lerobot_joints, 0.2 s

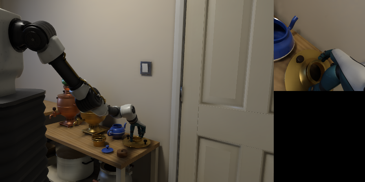R joints 20 27 47 11 -37 25, 477 -544 37, -1 0 -100, 82 -57 -1, 84, tips 15 -3 125, 24 96 126, 6 96 125, -10 40 66, -21 39 60. Torso joints 437. Base. Camera -791 -583 525, 99 3 -15, 3 -100 2
{"j1.pos": 20.0, "j2.pos": 27.0, "j3.pos": 47.0, "j4.pos": 10.6, "j5.pos": -36.6, "j6.pos": 25.3, "grip.pos": 88, "thumb_x.pos": 14.8, "thumb_y.pos": -3.0, "thumb_z.pos": 124.5, "index_x.pos": 23.7, "index_y.pos": 95.8, "index_z.pos": 125.5, "middle_x.pos": 6.3, "middle_y.pos": 96.3, "middle_z.pos": 125.5, "ring_x.pos": -10.1, "ring_y.pos": 39.8, "ring_z.pos": 65.9, "little_x.pos": -21.3, "little_y.pos": 39.3, "little_z.pos": 59.8, "t1.pos": 436.8, "forward.pos": 0.0, "left.pos": 0.0, "turn_left.pos": 0.0}

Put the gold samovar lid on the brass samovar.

{"j1.pos": 20.2, "j2.pos": 27.0, "j3.pos": 46.7, "j4.pos": 10.5, "j5.pos": -36.4, "j6.pos": 25.3, "grip.pos": 87, "thumb_x.pos": 14.9, "thumb_y.pos": -2.9, "thumb_z.pos": 124.5, "index_x.pos": 23.7, "index_y.pos": 96.0, "index_z.pos": 125.5, "middle_x.pos": 6.2, "middle_y.pos": 96.0, "middle_z.pos": 125.3, "ring_x.pos": -10.2, "ring_y.pos": 39.8, "ring_z.pos": 65.6, "little_x.pos": -21.0, "little_y.pos": 39.4, "little_z.pos": 59.9, "t1.pos": 436.9, "forward.pos": -0.1, "left.pos": 0.3, "turn_left.pos": 0.0}
